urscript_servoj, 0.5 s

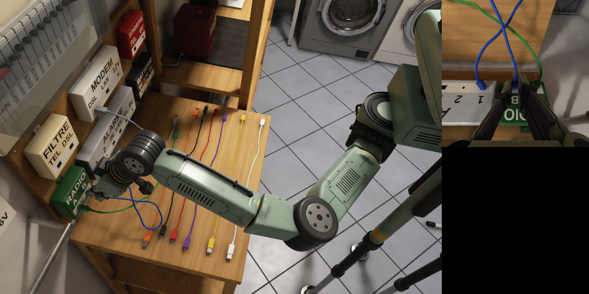R joints -67 94 74 75 -84 -72 -10, 882 306 160, 58 2 -82, -3 100 0, 11. Torso joints 600. Base. Camera 540 638 873, 9 -60 -79, -97 -22 6
servoj([-1.1757, 1.6483, 1.2894, 1.3110, -1.4698, -1.2579, -0.1732])
rq_move(232)
set_torso([0.600])
set_base([0.000, 0.000, 0.0000])

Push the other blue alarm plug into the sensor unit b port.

servoj([-1.1384, 1.6444, 1.2940, 1.2593, -1.4600, -1.2468, -0.1568])
rq_move(255)
set_base([0.000, 0.000, -0.0001])
